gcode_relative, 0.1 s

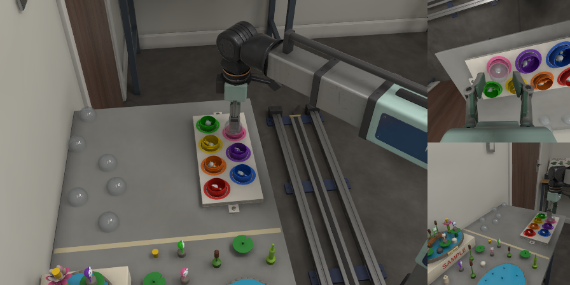R 57 -648 67, -1 0 -100, 78 63 0, 56. Base. Camera 720 -101 861, -51 -48 -72, -68 73 0

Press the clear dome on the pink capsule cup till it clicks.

G91 G1 X0.0 Y0.2 Z0.4 A0.0 B0.0 C0.0 S17.1
